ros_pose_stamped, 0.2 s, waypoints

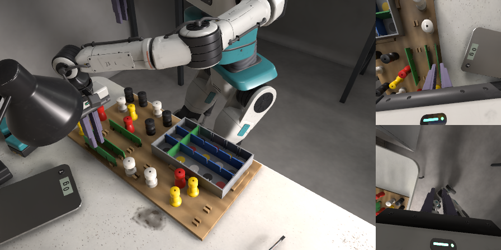R 318 -269 210, 0 0 -100, -84 -54 0, 24. L 590 196 74, 0 0 -100, 94 35 0, 13. Base. Camera 637 828 669, -36 -64 -68, -87 49 -1
right_pose: {position: {x: 0.3185, y: -0.2690, z: 0.2097}, orientation: {x: 0.878, y: -0.479, z: -0.002, w: 0.000}}
right_gripper: {position: 0.0236}
left_pose: {position: {x: 0.5898, y: 0.1964, z: 0.0740}, orientation: {x: -0.569, y: -0.822, z: -0.001, w: 0.003}}
left_gripper: {position: 0.0129}
base: {forward: 0.0000, left: 0.0000, turn_left: 0.000}

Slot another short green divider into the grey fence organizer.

right_pose: {position: {x: 0.3184, y: -0.2689, z: 0.2099}, orientation: {x: 0.878, y: -0.479, z: -0.002, w: 0.000}}
left_pose: {position: {x: 0.5898, y: 0.1964, z: 0.0570}, orientation: {x: -0.569, y: -0.822, z: -0.001, w: 0.002}}
